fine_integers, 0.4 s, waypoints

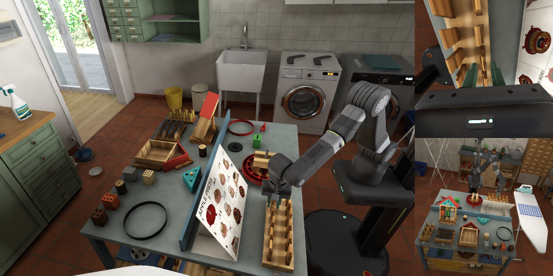R 552 289 146, 0 0 -100, 99 -14 0, 26. Base. Camera 720 960 979, 12 -80 -59, -99 -12 -4
55243,28889,14638,23723,20588,-31,2597,0,0,0

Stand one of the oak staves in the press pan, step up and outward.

55243,28889,12038,23722,20589,-28,2597,19,72,-1
